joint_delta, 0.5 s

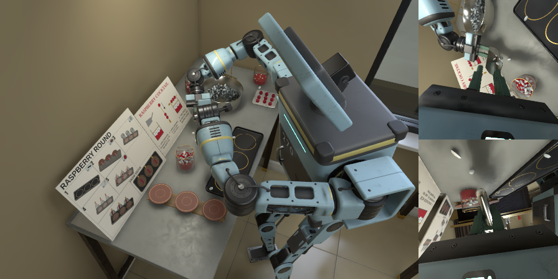R joints 87 89 -101 96 -30 66 74, 344 -403 978, 7 84 -54, -100 9 0, 15. L joints 97 -11 -83 81 89 -51 85, 353 -295 1113, -7 -73 -68, 5 68 -73, 25. Torso joints 499. Base. Camera 542 608 1970, -16 -66 -74, -98 22 1

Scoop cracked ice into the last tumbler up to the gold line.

R500500500500501500500485 L495507496509495503502504 B500500500
